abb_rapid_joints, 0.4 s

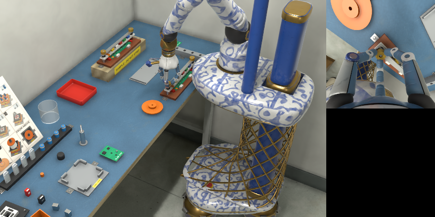R joints -77 34 -50 140 59 30 51, 307 156 81, -1 0 -100, 27 -96 0, 20, tips 0 -18 147, 16 9 146, -17 7 147. Torso joints 577. Base. Camera -456 1576 1275, 37 -67 -64, -87 -49 0
MoveAbsJ [-76.8,33.8,-49.7,140.2,59.1,30.1,51.3], vmax, fine, tool0;
g_MoveTo 20.2;
Set_thumb [0.0,-17.9,146.5];
Set_index [16.2,8.6,146.1];
Set_middle [-16.6,7.3,147.0];
Set_torso [577.5];
Set_base [0.0,0.0,0.0];

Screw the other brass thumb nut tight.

MoveAbsJ [-84.5,40.9,-59.5,139.9,67.2,38.1,98.4], vmax, fine, tool0;
g_MoveTo 5.2;
Set_thumb [0.0,-6.6,141.3];
Set_index [1.9,4.2,139.9];
Set_middle [-2.2,0.2,139.7];
Set_base [0.0,-0.1,0.0];
